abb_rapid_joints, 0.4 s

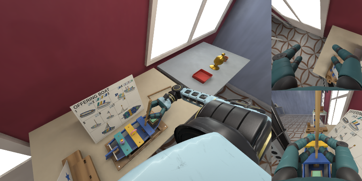R joints -26 57 1 88 136 -87 -27, 297 -284 209, 0 98 -21, 100 1 2, 13, tips 19 -14 131, 19 15 131, -19 14 132, -19 -14 131. L joints 108 96 -91 132 -107 94 -33, 407 415 433, 39 28 -88, 42 -90 -10, 81, tips 19 48 131, 19 -50 131, -19 -50 131, -19 50 131. Torso joints 910. Base. Camera 114 -45 757, 52 -38 -76, -59 -81 0
T_ROB_R: MoveAbsJ [-25.6,56.8,1.0,88.4,135.7,-86.7,-26.9], vmax, fine, tool0;
T_ROB_R: g_MoveTo 12.7;
T_ROB_R: Set_thumb [18.8,-13.6,131.2];
T_ROB_R: Set_index [18.6,15.3,131.1];
T_ROB_R: Set_middle [-18.6,14.5,131.6];
T_ROB_R: Set_ring [-18.6,-13.7,130.9];
T_ROB_L: MoveAbsJ [108.3,95.6,-91.0,132.4,-107.0,94.5,-33.0], vmax, fine, tool0;
T_ROB_L: g_MoveTo 81.1;
T_ROB_L: Set_thumb [18.6,47.6,131.0];
T_ROB_L: Set_index [18.6,-49.7,131.2];
T_ROB_L: Set_middle [-18.6,-49.7,131.2];
T_ROB_L: Set_ring [-18.6,49.7,131.2];
Set_torso [910.0];
Set_base [0.0,0.0,0.0];

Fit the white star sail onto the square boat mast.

T_ROB_R: MoveAbsJ [-47.8,65.5,33.4,100.6,125.6,-74.8,-10.0], vmax, fine, tool0;
T_ROB_R: g_MoveTo 22.8;
T_ROB_R: Set_thumb [18.8,-20.4,130.4];
T_ROB_R: Set_index [18.6,19.3,131.1];
T_ROB_R: Set_middle [-18.6,20.1,131.0];
T_ROB_R: Set_ring [-18.6,-19.4,130.2];
T_ROB_L: MoveAbsJ [97.7,69.7,-98.9,124.7,-111.0,105.2,22.7], vmax, fine, tool0;
T_ROB_L: g_MoveTo 48.0;
T_ROB_L: Set_thumb [18.6,29.2,131.2];
T_ROB_L: Set_index [18.6,-32.3,131.3];
T_ROB_L: Set_middle [-18.6,-32.3,131.3];
T_ROB_L: Set_ring [-18.6,32.3,131.3];
